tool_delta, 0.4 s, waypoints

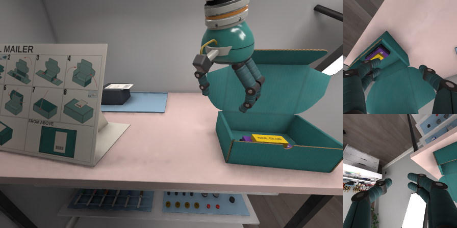R 417 100 35, 49 71 50, -72 1 70, 33, tips 0 -26 146, 12 24 146, -12 25 147. L 122 106 288, 26 92 28, -68 -3 73, 82, tips 0 50 145, 12 -48 146, -12 -49 147. Base. Head 45 28. Camera 1064, 0 47 88, 100 0 0

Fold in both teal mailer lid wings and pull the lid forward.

R500500500500500500501t500500500i500500500m500500499 L500500500500500500501t500500500i500500500m500500500 B515437584
